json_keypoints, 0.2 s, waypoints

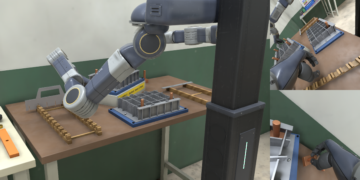R 772 -189 96, 0 0 -100, 100 -4 0, 5, tips 15 36 124, 24 54 125, 6 57 125, -9 41 58, -20 38 57. L 459 269 77, 0 0 -100, 0 100 0, 19, tips 15 -30 124, 24 -64 125, 6 -64 125, -10 -41 66, -21 -39 59. Base. Camera -650 765 505, 79 -54 -30, -56 -83 0
{"right": {"points": [771.5, -189.7, 216.2, 759.4, -189.0, 96.1, 784.0, -189.9, 96.2], "thumb": [15.4, 35.9, 124.1], "index": [23.9, 53.9, 125.2], "middle": [6.3, 57.2, 125.4], "ring": [-9.5, 40.7, 58.4], "little": [-20.2, 38.2, 57.3]}, "left": {"points": [458.7, 269.5, 196.9, 459.0, 288.7, 76.8, 459.1, 250.0, 76.9], "thumb": [14.7, -30.1, 124.0], "index": [23.5, -64.0, 125.0], "middle": [6.2, -63.6, 125.2], "ring": [-9.9, -40.6, 65.9], "little": [-21.3, -39.1, 59.4]}, "base": [0.0, 0.0, 0.000]}

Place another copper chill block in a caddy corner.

{"right": {"points": [755.1, -190.1, 289.8, 745.2, -188.9, 169.8, 765.1, -189.8, 169.8], "thumb": [16.3, 50.4, 119.2], "index": [21.8, 47.2, 122.3], "middle": [6.1, 48.9, 121.7], "ring": [-9.7, 39.9, 58.5], "little": [-19.6, 38.5, 57.3]}, "left": {"points": [457.7, 270.2, 197.2, 458.0, 288.8, 77.1, 458.2, 249.9, 77.4], "thumb": [14.8, -31.0, 123.5], "index": [24.1, -64.0, 125.0], "middle": [6.4, -63.9, 124.6], "ring": [-9.9, -40.6, 65.6], "little": [-21.1, -39.2, 59.3]}}
